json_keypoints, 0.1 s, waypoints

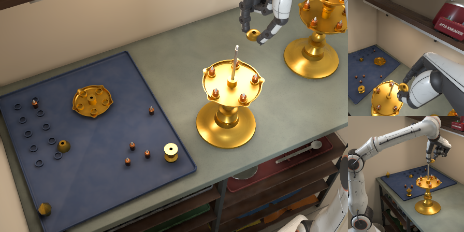R 494 -128 372, 0 29 -96, 100 8 3, 15, tips 23 40 177, 22 89 179, 9 64 89, -14 61 79, -31 60 72. Base. Camera -40 506 1182, 46 -34 -82, -60 -80 -1
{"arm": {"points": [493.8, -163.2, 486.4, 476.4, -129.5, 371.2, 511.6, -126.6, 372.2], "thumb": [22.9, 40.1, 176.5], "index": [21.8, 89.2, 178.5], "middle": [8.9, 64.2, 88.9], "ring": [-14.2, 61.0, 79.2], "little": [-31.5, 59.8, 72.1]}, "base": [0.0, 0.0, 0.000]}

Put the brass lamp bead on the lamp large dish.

{"arm": {"points": [497.4, -142.1, 486.2, 487.5, -107.7, 371.2, 508.2, -106.0, 371.8], "thumb": [23.2, 48.2, 174.5], "index": [22.1, 81.5, 176.3], "middle": [8.7, 64.3, 88.9], "ring": [-14.2, 60.7, 79.1], "little": [-31.0, 59.8, 72.1]}, "base": [0.0, -0.2, 0.000]}
